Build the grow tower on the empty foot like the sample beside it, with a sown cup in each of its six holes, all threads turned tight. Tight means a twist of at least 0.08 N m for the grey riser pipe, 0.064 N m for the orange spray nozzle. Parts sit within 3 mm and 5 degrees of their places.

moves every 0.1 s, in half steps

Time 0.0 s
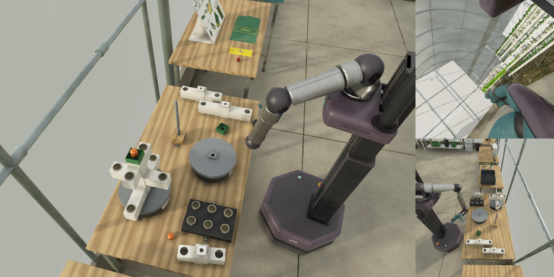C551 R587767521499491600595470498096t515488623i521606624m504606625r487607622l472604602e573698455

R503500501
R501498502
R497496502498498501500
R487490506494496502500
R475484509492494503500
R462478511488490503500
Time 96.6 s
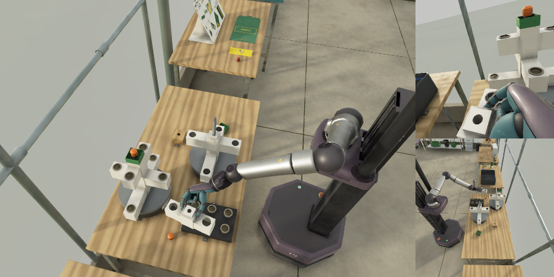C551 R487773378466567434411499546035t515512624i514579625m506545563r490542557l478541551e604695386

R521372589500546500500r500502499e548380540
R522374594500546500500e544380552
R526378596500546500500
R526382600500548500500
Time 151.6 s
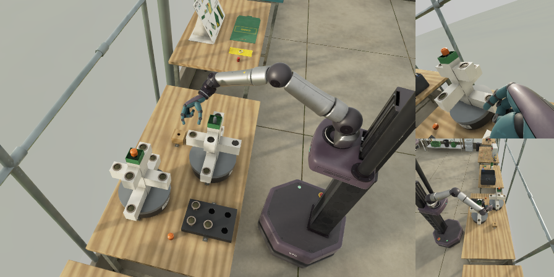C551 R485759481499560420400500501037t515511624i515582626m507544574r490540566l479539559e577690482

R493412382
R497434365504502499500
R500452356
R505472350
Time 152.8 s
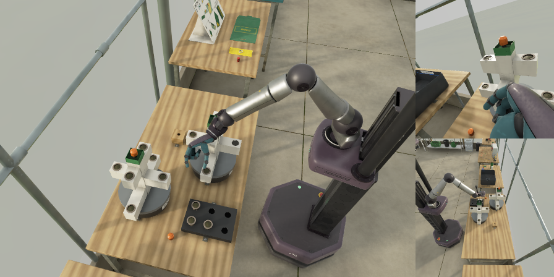C551 R493760417492563422400500509037t515511624i515582626m507544574r490540566l479539559e586667451

R560604402500522500500e484522441
R562614413500526500500e479534422
R563620422500530500500e478546402
R562628434500534500500e478562387
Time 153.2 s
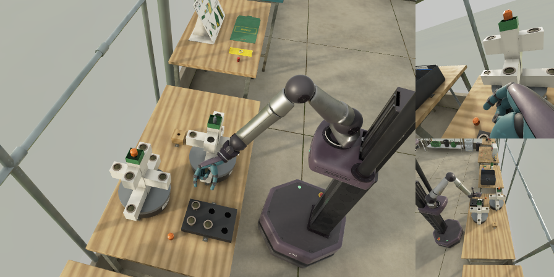C551 R502778403483562424403500522037t515511624i515582626m507544574r490540566l479539559e584671441

R559632444500538500500e482578375
R553636450500542500500e486592367
R548638453503546501500
R538638456503550501500
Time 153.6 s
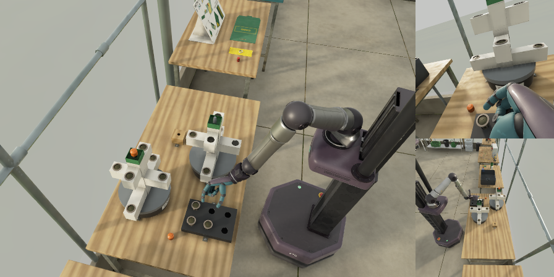C551 R509799395467562429409500542037t515511624i515582626m507544574r490540566l479539559e581684422

R530634458503550501500
R519612463502544499500
R510584472500536500500
R505550482
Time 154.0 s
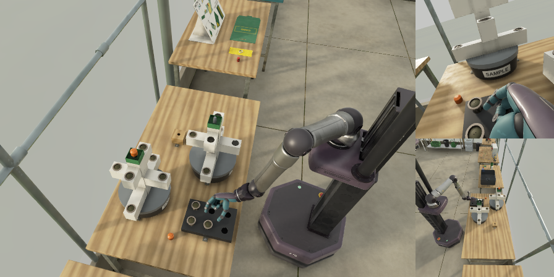C551 R511816390452563439421500561037t515511624i515582626m507544574r490540566l479539559e582700405

R502524492500512500500e512530471
hold
hold
R503498501
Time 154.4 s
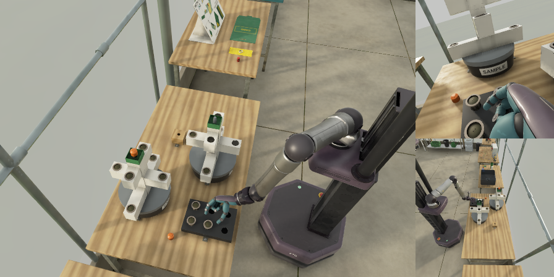C551 R511818389450563440423500564037t515511624i515582626m507544574r490540566l479539559e584704402

hold
R502500499t500505500i500496500
R497510495t500504500i500497500
R489524488t500504500i500497500
R485540481t500503500i500496500
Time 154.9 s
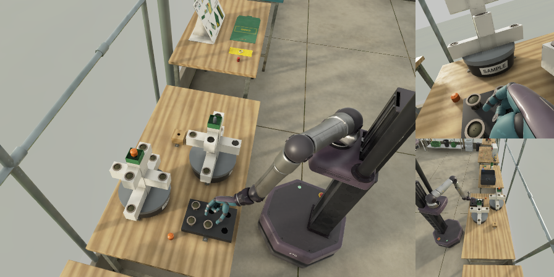C551 R510819388450563440423500564032t515515624i515579626m507544574r490540566l479539559e584705402

R481550479500502500500t500499500i500499500
R484548479t500500499
R487540484t500499500
R493524490t500501500
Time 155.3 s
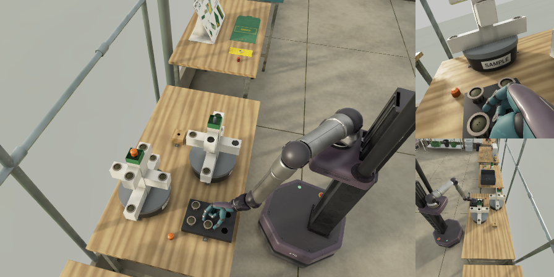C551 R507827385450563441424500565030t515515624i515578626m507544574r490540566l479539559e583713401

hold
hold
hold
hold
R503500501t500505500i500494499
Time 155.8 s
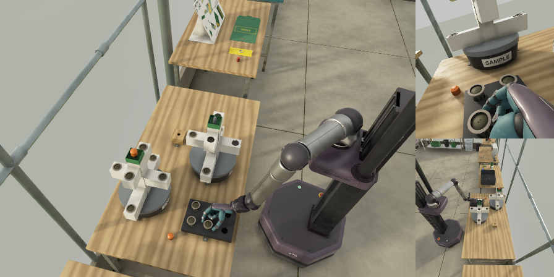C551 R507829384450563441424500565030t515516624i515578626m507544574r490540566l479539559e582715400

R502502499
Ri500495500
Rt500504500i500496500
Ri500496500
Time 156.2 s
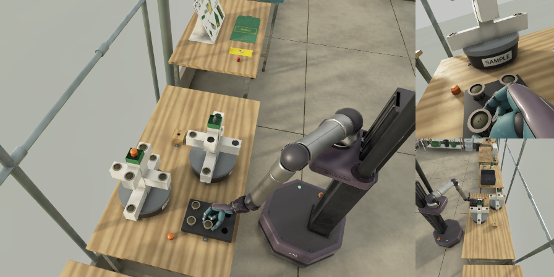C551 R507829384450563441424500565020t515522624i515571625m507544574r490540566l479539559e582715400

Rt500504500i500496500
Rt500504500i500496500
Rt500504500i500496500
Rt500502499i500497499
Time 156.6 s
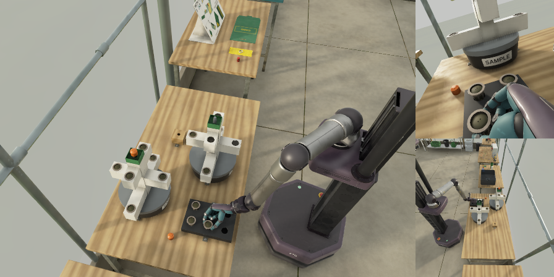C551 R507829384450563441424500565017t515524625i515568626m507544574r490540566l479539559e582715400

Rt500506498i501493498m500500497r500501498l500500498
R501494502r500500497l501500497
R501478502t501508499i501493499m500500497
R502454503m500500497r500500497l501501497
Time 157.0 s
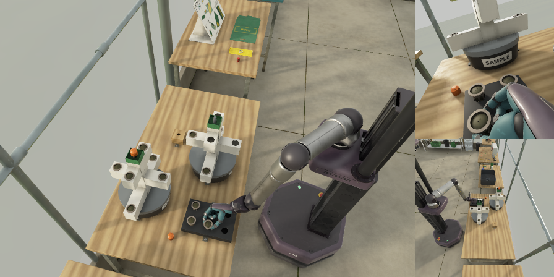C551 R507828384450563441424500565016t515525624i516568625m507544571r491540563l479539557e582715400

R507430510498508501500m500500497r500500497e519438492
R513414520498518501500m500500497l500500498
R523402538498530501500m500500497r500500497l500500498
R532398558498540501500
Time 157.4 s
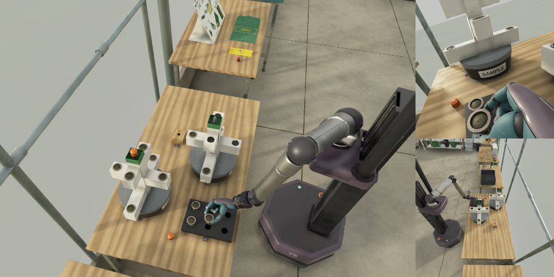C551 R508815388444562445430500572016t515525624i516568626m507544567r491540559l479540554e586704399

R538396575498546501500i500492498m500500497r499501498l500501498
R543398586501548502500m500500497r499501498
R546400594501546502500i501492498
R548404598501546502500m500501498r500501499l500501499e548412514
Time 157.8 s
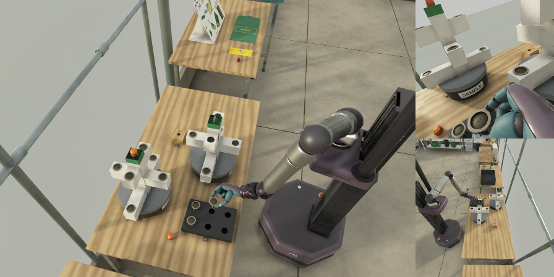C551 R514800401432562460450500586016t515525624i515567625m507544564r490541557l479541552e593689399

R549406602499546503500e547416519
R550410604498546501500e546420525
R551414608499546503500t500507498r500501499
R550418611499546503500
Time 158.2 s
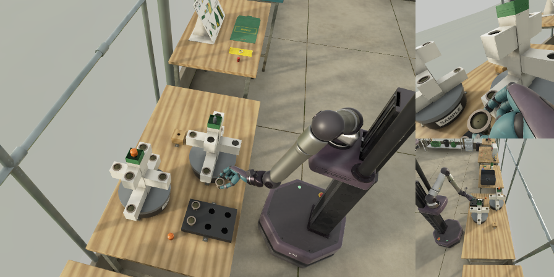C551 R521786418424561477471500596016t515525624i515567625m507545563r490542556l478542551e600676403

R550422611501546502500
R551424613501546502500
R552430614500548500500
R552434617499548503500
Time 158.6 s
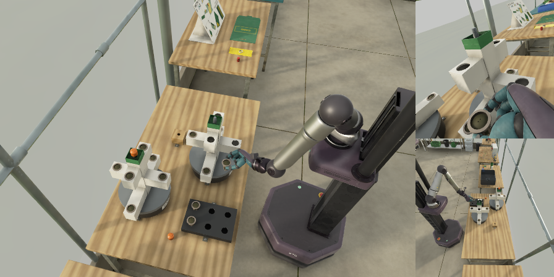C551 R528774436421561497496500600016t515525624i515567625m507545563r490542556l478542551e605666410

R553442619499550503500e523456542
R553450619499550503500
R551464615501550502500
R549478609501550502500
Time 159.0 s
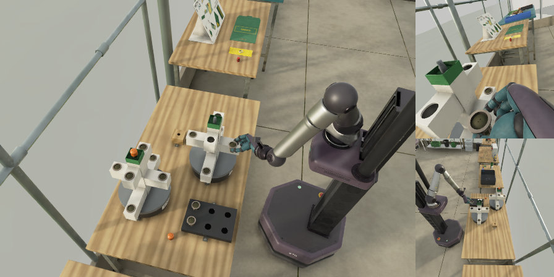C551 R536767454422560517522500598016t515525624i515567625m507545563r490542556l478542551e608659417

R540494596501546502500
R533506579501540502500
R522510550501528502500
R513508527
